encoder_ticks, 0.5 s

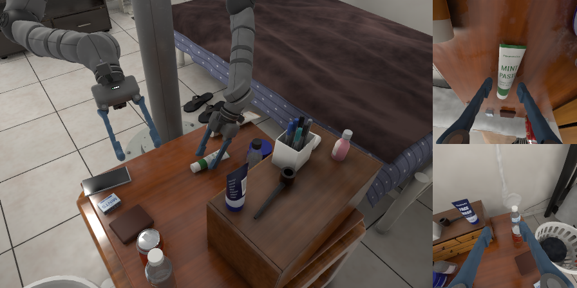R joints 26 35 -36 98 24 -59 57, 695 -252 319, 84 5 -54, 6 -100 0, 68. L joints 37 3 -56 38 81 -55 -50, 557 -24 32, 10 -49 -86, 98 20 -1, 60. Camera 1197 -306 812, -63 31 -71, 43 90 1
2341,2441,1637,3160,2321,1376,2701,68,2474,2080,1416,2480,2966,1422,1476,60

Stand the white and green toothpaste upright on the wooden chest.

2341,2442,1636,3160,2322,1377,2700,68,2480,2055,1423,2426,2970,1442,1436,31
